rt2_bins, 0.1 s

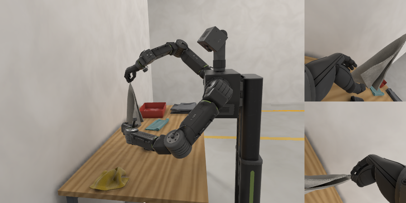R 583 -84 500, 24 -39 -89, 97 18 18, 0, tips 13 38 102, 18 48 105, 3 46 104, -11 44 103, -23 45 92. L 556 40 256, -20 -98 -10, -98 20 0, 50, tips 13 -8 104, 18 -71 105, 3 -71 105, -11 -71 102, -23 -73 92. Base. Camera 168 1248 676, 20 -95 -22, -98 -19 -6

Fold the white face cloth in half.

0 128 128 128 128 128 128 255 128 128 128 128 128 128 128 128 128 128 128 128 128 128 128 128 128 128 128 129 128 96 128 128 128 128 128 128 128 128 128 128 128 128 128 128 128 128 128 128
